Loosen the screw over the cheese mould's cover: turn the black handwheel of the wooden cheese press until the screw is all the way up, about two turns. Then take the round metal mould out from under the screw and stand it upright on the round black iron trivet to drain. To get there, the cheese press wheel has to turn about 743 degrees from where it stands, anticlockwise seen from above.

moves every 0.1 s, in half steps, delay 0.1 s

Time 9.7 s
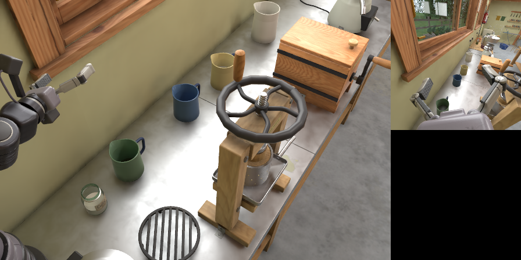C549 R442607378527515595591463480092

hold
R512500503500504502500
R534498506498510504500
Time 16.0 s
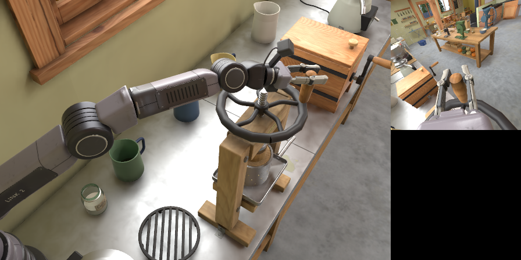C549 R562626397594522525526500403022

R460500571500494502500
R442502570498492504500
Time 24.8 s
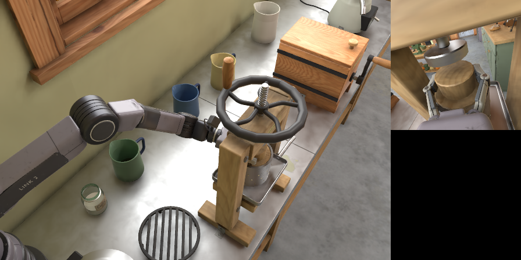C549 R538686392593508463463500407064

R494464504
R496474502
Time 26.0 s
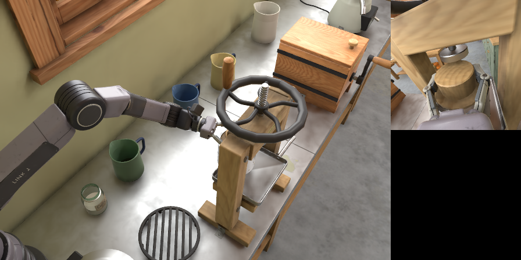C549 R525681399593507463463500407064

R411496512500514500500
R419496485500520500500
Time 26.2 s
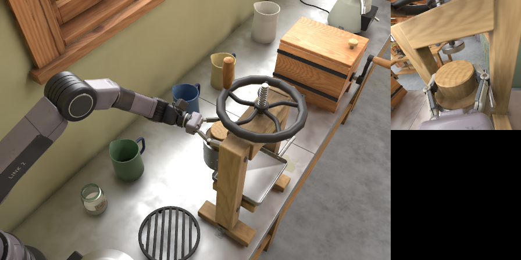C549 R516681402592507460460500408064

R427498457500528500500
R436498438500534498500
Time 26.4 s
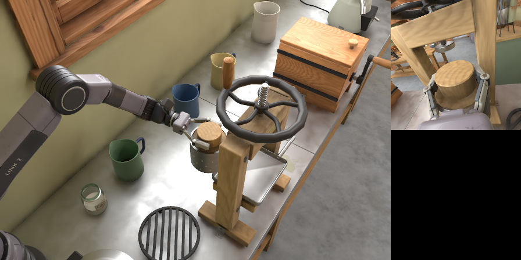C549 R507681399588507453453500412064

R443498426500536498500
R445500421500538500500
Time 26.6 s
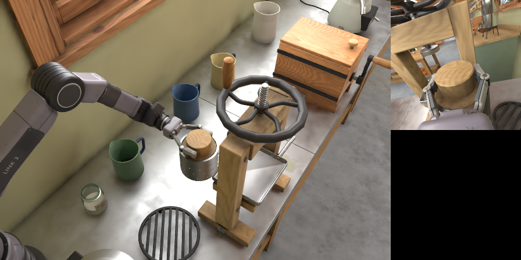C549 R500681392581507442442500419064

R449508423500540500500
R455518431500540500500
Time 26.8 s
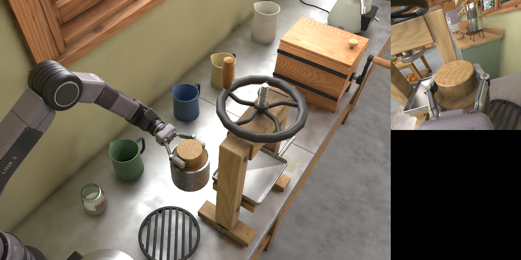C549 R494682384572507431431500428064

R460530438500538500500
R465542448500538500500
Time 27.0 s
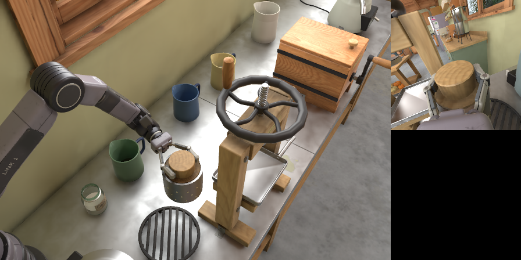C549 R490684377562507422421500438064

R471552458500540500500
R476560466500538500500
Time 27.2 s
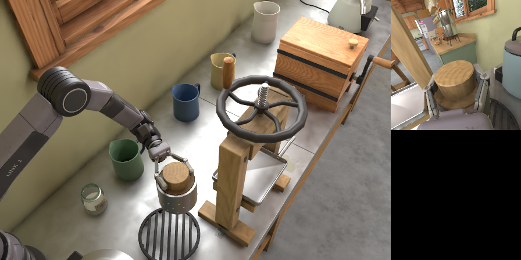C549 R486689372550507414413500450064

R478566467500538500500
R478568469500536500500
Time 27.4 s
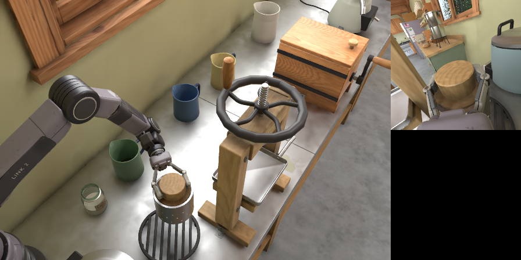C549 R484697368537507407407500463064

R480574473500530500500
R485578479500522500500
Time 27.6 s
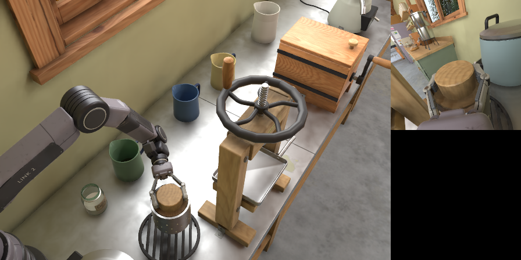C549 R481704365524507403403500476064

R489568485500514500500
R493550488500508500500
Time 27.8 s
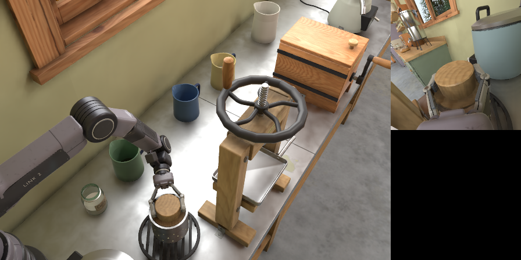C549 R480713363517507402401500483064

R496534494
R498522498
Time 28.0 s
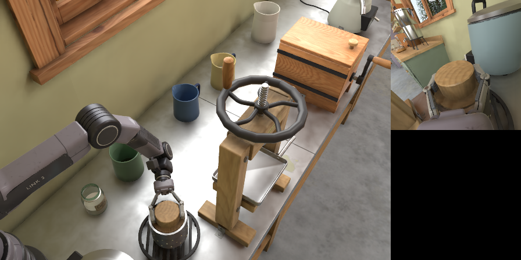C549 R479719361515507401401500485064

hold
R500500500
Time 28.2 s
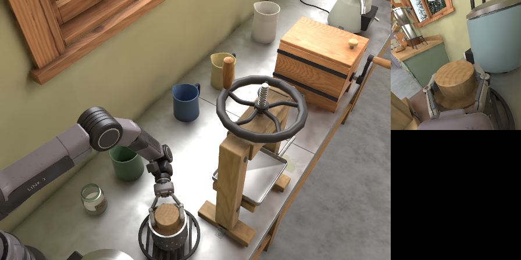C549 R479721361515506401401500485064

hold
hold
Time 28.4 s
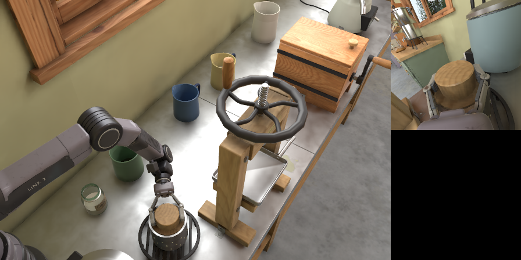C549 R479721361515507401401500485064

R500500500500500500528
R500496502
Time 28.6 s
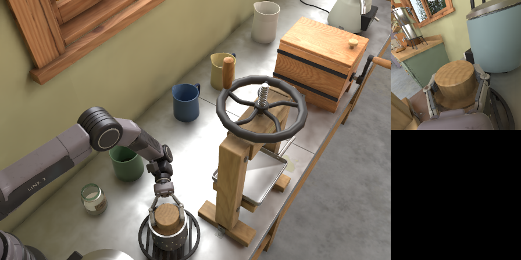C549 R479721361515507401401500485064

R499484508
R497472514
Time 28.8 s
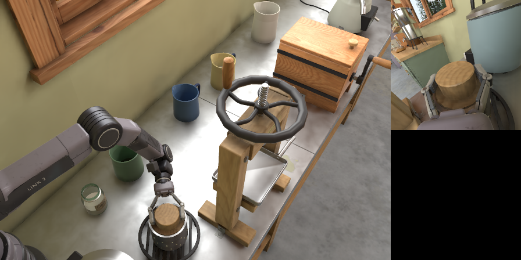C549 R479720362515506401401500485072

R496454526
R494440538
